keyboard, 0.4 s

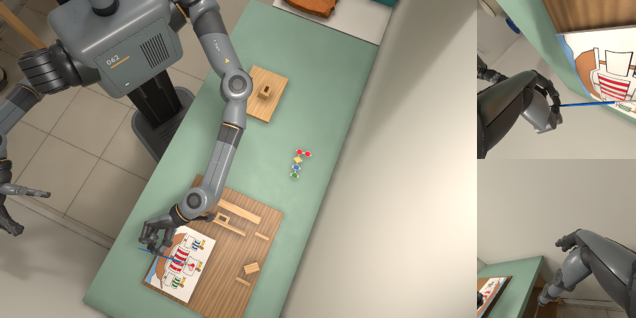R -575 744 42, 74 49 -46, -53 1 -85, 96, tips 17 -13 122, 29 106 124, 6 107 125, -18 107 121. L -245 798 -73, -35 6 -94, 82 -46 -33, 0, tips 17 -38 107, 24 -50 109, 6 -44 69, -13 -41 61. Camera 1654, 1 97 26, 100 -1 0

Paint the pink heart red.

L> d14 r3 s7
